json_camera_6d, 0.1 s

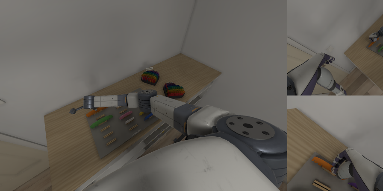R -365 102 730, 0 63 77, -57 -64 52, 0, tips 15 42 124, 21 54 123, 4 54 124, -10 41 67, -21 38 63. L -596 149 134, 0 64 77, 44 69 -57, 96, tips 15 12 123, 21 -106 124, 4 -106 125, -13 -107 122, -28 -104 102. Base. Head -26 50. Camera 688, 0 -64 -77
{"right": {"position": [-0.365, 0.102, 0.730], "rotation": [-0.823, 0.438, -0.362, -0.568, -0.637, 0.521], "gripper": 0.000, "thumb": [0.015, 0.042, 0.124], "index": [0.021, 0.054, 0.123], "middle": [0.004, 0.054, 0.124], "ring": [-0.010, 0.041, 0.067], "little": [-0.021, 0.038, 0.063]}, "left": {"position": [-0.596, 0.149, 0.134], "rotation": [0.896, -0.342, 0.283, 0.444, 0.690, -0.572], "gripper": 0.096, "thumb": [0.015, 0.012, 0.123], "index": [0.021, -0.106, 0.124], "middle": [0.004, -0.106, 0.125], "ring": [-0.013, -0.107, 0.122], "little": [-0.028, -0.104, 0.102]}, "base": [0.000, 0.000, 0.000], "head": [-0.460, 0.879]}

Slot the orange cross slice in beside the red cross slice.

{"right": {"position": [-0.365, 0.101, 0.730], "rotation": [-0.823, 0.438, -0.362, -0.568, -0.637, 0.521], "gripper": 0.000, "thumb": [0.017, 0.052, 0.120], "index": [0.020, 0.047, 0.120], "middle": [0.004, 0.048, 0.122], "ring": [-0.011, 0.040, 0.067], "little": [-0.021, 0.038, 0.063]}, "left": {"position": [-0.596, 0.149, 0.134], "rotation": [0.896, -0.342, 0.283, 0.444, 0.690, -0.572], "gripper": 0.096, "thumb": [0.015, 0.012, 0.123], "index": [0.021, -0.106, 0.124], "middle": [0.004, -0.106, 0.125], "ring": [-0.013, -0.107, 0.122], "little": [-0.028, -0.104, 0.102]}, "base": [0.000, 0.000, 0.000], "head": [-0.459, 0.879]}
